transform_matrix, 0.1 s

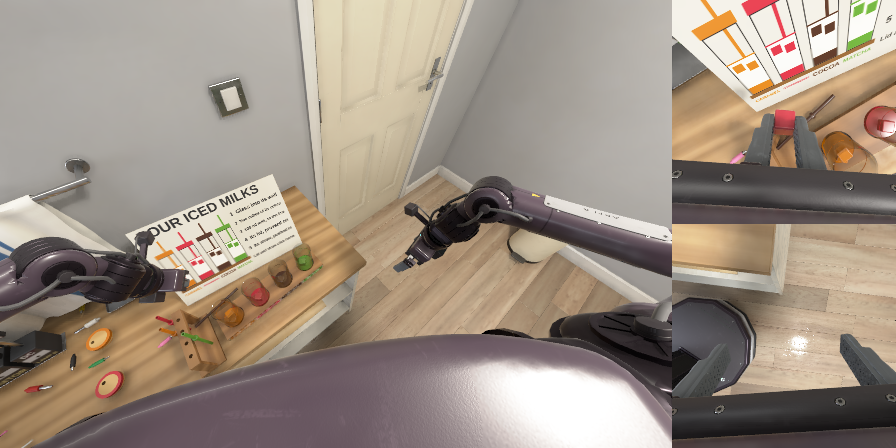R 388 -275 166, 20 16 -97, 64 -77 0, 110. L 405 352 181, 33 7 -94, -10 -99 -11, 19. Base. Camera 125 -13 747, 57 -10 -82, -18 -98 0
right matrix: 0.741 0.642 0.197 0.388 0.622 -0.766 0.162 -0.275 0.255 0.002 -0.967 0.166; gripper: 0.110
left matrix: 0.939 -0.099 0.329 0.405 -0.129 -0.989 0.071 0.352 0.319 -0.109 -0.942 0.181; gripper: 0.019
base: 0.000 0.000 0.000

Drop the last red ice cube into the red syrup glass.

right matrix: 0.741 0.643 0.197 0.388 0.622 -0.766 0.163 -0.275 0.256 0.002 -0.967 0.166
left matrix: 0.949 -0.222 0.222 0.400 -0.235 -0.971 0.034 0.298 0.208 -0.084 -0.974 0.174; gripper: 0.017
